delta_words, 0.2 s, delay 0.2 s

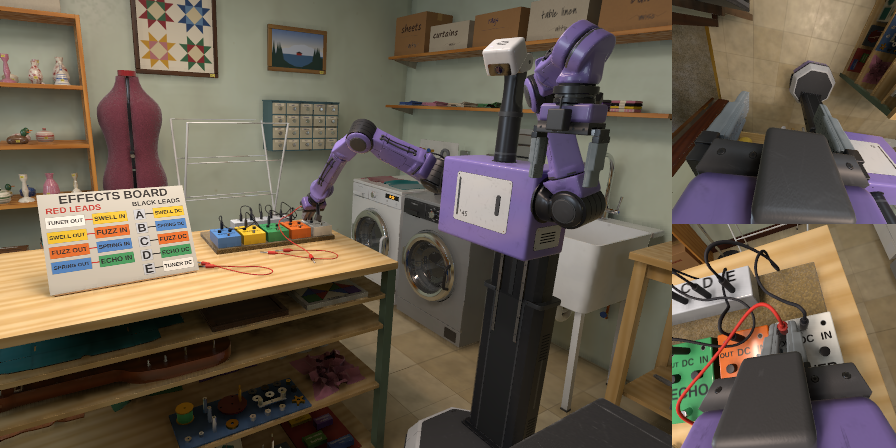R -111 469 1849, -32 70 64, 89 0 45, 13. L 405 109 784, 0 100 0, -50 0 86, 94. Base. Camera 1413, 1 26 97, 100 -3 0

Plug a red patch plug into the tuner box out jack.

R right 1 up 3 away 1 cw 1 open 10 L right 1 near 1 tipaway 0 B500500500
